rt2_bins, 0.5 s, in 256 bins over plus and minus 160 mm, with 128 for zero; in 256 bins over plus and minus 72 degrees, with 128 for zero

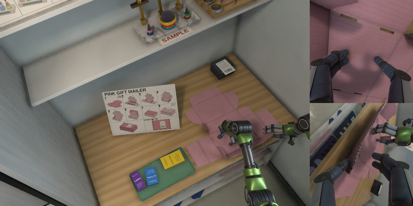R 571 -156 65, 52 62 -59, 32 50 81, 50, tips 0 -35 146, 12 33 146, -12 33 147. L 674 37 19, 0 0 -100, 99 17 0, 60, tips 0 39 145, 12 -38 146, -12 -38 146. Base. Camera 181 512 1411, 55 -13 -83, -42 -90 -14

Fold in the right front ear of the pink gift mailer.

0 143 172 143 116 125 179 155 128 129 127 128 128 128 128 128 128 128 128 128 128 128 128 132 128 128 128 128 128 128 128 128 128 128 128 128
